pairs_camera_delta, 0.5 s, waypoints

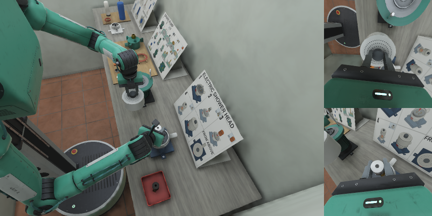R -12 96 874, 35 -26 90, 90 37 -25, 31. L -148 -75 909, -3 60 80, 98 -14 13, 33. Base. Camera 915, 3 -59 -81

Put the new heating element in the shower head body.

R: position x=+5 y=+0 z=+7 rotation rx=+0.0 ry=-0.5 rz=-0.7 grip=-30 | L: position x=+0 y=+0 z=-1 rotation rx=+0.1 ry=+0.0 rz=+0.0 grip=-33 | base forward=+0 left=+0 turn_left=+0.0
